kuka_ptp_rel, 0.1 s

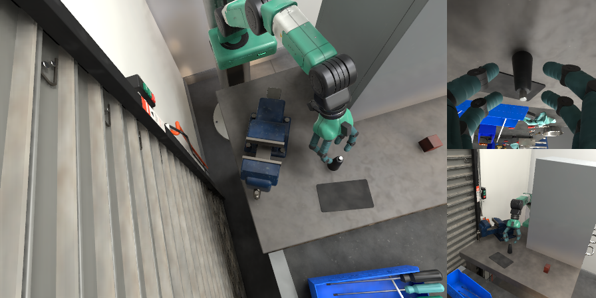R joints -9 45 41 4 69 -98, 751 125 83, 39 12 -91, -29 96 0, 46, tips 18 -31 147, 18 31 147, -18 31 147, -18 -31 147. Torso joints 730. Camera 918 -153 757, -37 -4 -93, 25 96 -14

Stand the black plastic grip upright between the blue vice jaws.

PTP_REL {A1 -0.03, A2 0.63, A3 -0.10, A4 0.00, A5 -0.51, A6 -0.01}
GRIP(46.6)
